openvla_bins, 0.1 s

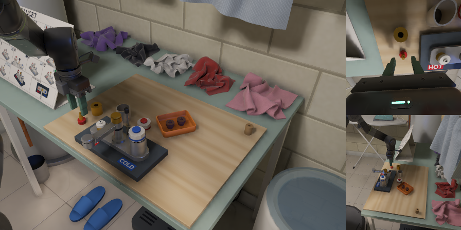R -299 -21 919, 0 79 61, 79 38 -49, 43. Base. Camera 619, 1 -79 -61

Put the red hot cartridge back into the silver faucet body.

127 135 134 128 128 128 100 128 128 128
